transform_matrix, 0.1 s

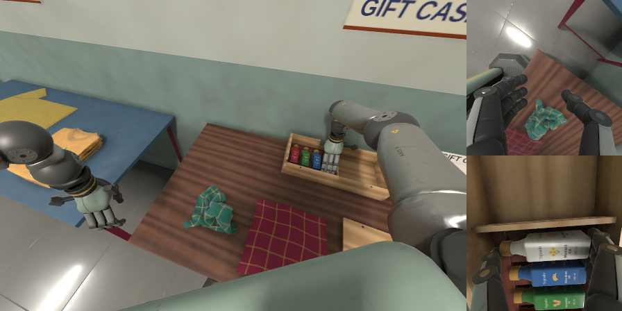R 557 -610 848, -10 -14 -99, -85 53 0, 126, tips 0 -79 143, 23 77 145, 0 76 145, -23 71 147. L 410 301 1015, -1 0 -100, 100 -1 -1, 56, tips 0 38 145, 23 -36 146, 0 -36 146, -23 -36 146. Base. Head -12 50. Camera 132 -16 1534, 63 -13 -77, -21 -98 0
right matrix: -0.522 -0.847 -0.096 0.557 -0.835 0.531 -0.143 -0.610 0.172 0.005 -0.985 0.848; gripper: 0.126; thumb: 0.000 -0.079 0.143; index: 0.023 0.077 0.145; middle: 0.000 0.076 0.145; ring: -0.023 0.071 0.147
left matrix: 0.010 1.000 -0.006 0.410 1.000 -0.010 0.004 0.301 0.004 -0.006 -1.000 1.015; gripper: 0.056; thumb: 0.000 0.038 0.145; index: 0.023 -0.036 0.146; middle: 0.000 -0.036 0.146; ring: -0.023 -0.036 0.146
base: 0.000 0.000 0.000
head: -0.210 0.871

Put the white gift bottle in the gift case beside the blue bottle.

right matrix: -0.529 -0.848 -0.044 0.554 -0.845 0.531 -0.061 -0.609 0.075 0.005 -0.997 0.847; gripper: 0.123; thumb: 0.000 -0.066 0.148; index: 0.023 0.067 0.148; middle: 0.000 0.066 0.149; ring: -0.023 0.072 0.147
left matrix: 0.010 1.000 -0.006 0.410 1.000 -0.010 0.002 0.301 0.002 -0.006 -1.000 1.015; gripper: 0.055
